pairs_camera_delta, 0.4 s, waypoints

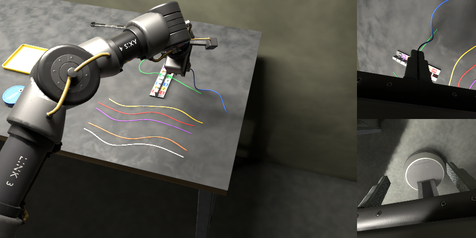R 145 347 504, 1 64 77, 49 67 -57, 110. L 22 -146 974, 19 24 95, -24 95 -19, 1. Camera 1602, -1 -64 -77

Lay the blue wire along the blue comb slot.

R: position x=-1 y=+0 z=+0 | L: position x=-85 y=+14 z=+58 rotation rx=-8.6 ry=-5.1 rz=+2.6 grip=-1
